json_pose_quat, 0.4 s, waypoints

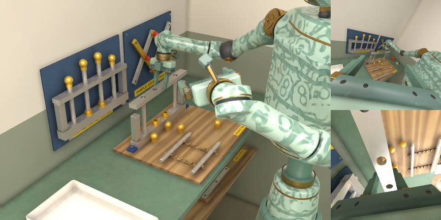R 417 -549 239, 15 15 -98, -69 73 1, 40. L 483 203 620, -4 -98 -19, -98 0 20, 110. Base. Camera 806 1083 1057, -21 -84 -49, -97 25 0
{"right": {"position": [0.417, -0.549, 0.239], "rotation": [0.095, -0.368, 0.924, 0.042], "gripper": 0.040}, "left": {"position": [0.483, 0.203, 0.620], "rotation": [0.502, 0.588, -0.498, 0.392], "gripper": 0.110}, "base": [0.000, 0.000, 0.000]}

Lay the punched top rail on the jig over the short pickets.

{"right": {"position": [0.417, -0.549, 0.217], "rotation": [0.100, -0.368, 0.924, 0.039], "gripper": 0.001}, "left": {"rotation": [0.501, 0.589, -0.499, 0.392]}, "base": [0.000, 0.000, 0.001]}
